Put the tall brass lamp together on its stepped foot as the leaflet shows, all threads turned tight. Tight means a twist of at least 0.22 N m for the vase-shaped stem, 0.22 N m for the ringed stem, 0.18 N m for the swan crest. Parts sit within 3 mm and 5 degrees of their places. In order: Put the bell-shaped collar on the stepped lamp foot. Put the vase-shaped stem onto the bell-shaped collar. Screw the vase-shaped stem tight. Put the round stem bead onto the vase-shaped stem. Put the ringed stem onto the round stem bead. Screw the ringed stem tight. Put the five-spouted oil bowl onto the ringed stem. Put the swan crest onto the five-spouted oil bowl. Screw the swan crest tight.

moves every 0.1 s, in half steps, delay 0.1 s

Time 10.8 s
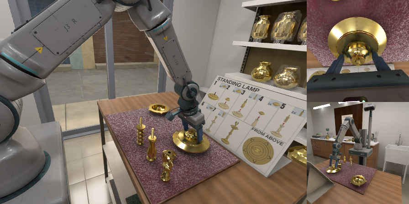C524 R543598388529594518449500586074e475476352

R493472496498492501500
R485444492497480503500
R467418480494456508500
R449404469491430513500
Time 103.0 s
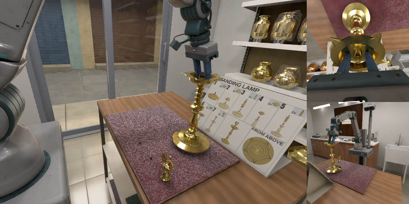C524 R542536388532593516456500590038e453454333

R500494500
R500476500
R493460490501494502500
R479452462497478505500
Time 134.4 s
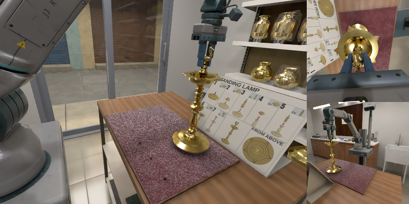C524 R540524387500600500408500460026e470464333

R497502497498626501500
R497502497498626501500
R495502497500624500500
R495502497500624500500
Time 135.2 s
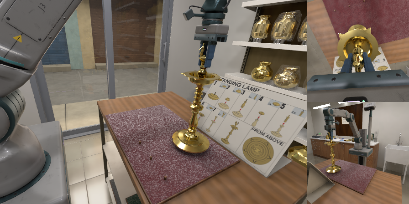C524 R540524387500600500476500597026e466463340

R496502499498626501500
R494502500498624499500
R494502500498624499500
R494502502498624501500
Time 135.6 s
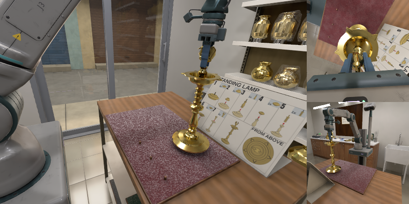C524 R541524386500600500559500581026e464463343

R496502501500626500500
R496502501500626500500
R495502504500626500500
R497502503500624500500
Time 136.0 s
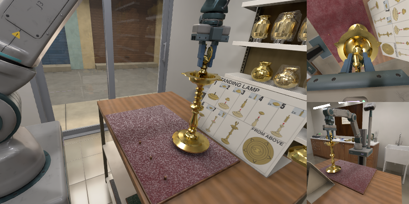C524 R540524386500600500600500508026e462463347

R497502503500622500500
R497502503500608500500
R499502502500590500500
R499502502500566500500
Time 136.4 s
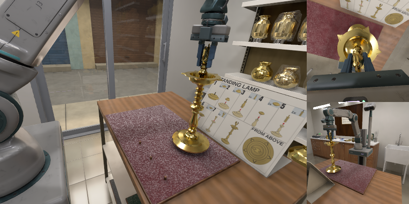C524 R540524386500600500573500432026e460463351

R498502501498548501500e487512535
R500502500498536501500e479522558
R500502500498530501500e476530569
R500502500499524498500e481530562
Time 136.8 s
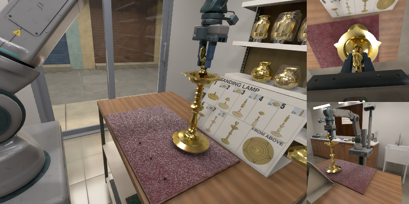C524 R540524387500600500543500410026e457466357

R500500500499520498500e485530550
R500500500498514499500
hold
R500500500
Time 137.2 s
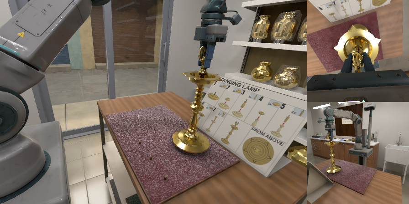C524 R540524387500600500530500405026e454471366

hold
hold
R500500500500502500540
R500500500500502500540
R500500500498502499540
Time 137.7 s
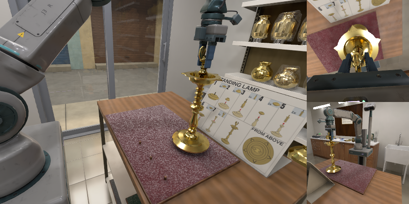C524 R540524387500600500530500404050e455471366

R499500498498500499514
hold
hold
R502494499e502504506
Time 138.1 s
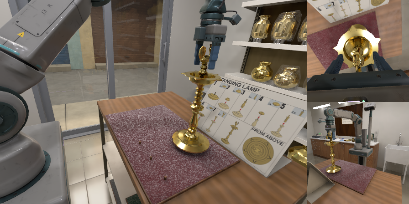C524 R540525387500600499529499404079e454471367

R500474500e502504506
R499452502500496500500e506502500
R500426500500480500500e513496486
R497412497501456502500e517490474
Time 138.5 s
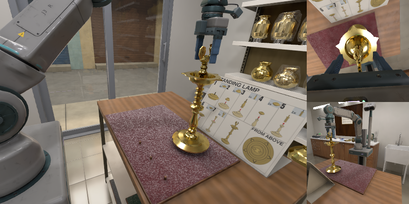C524 R540518387501600499531499405079e454471367

R485406490501422502500e508478464
R467418480500396500500
R440448467501382498500
R423480456502380491500
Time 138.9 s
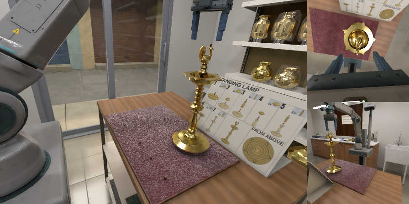C524 R536501384501600500577499437079e455467361

R415502452504380478500
R422508454504380465500
R439508462500380458500
R457506473496392459500
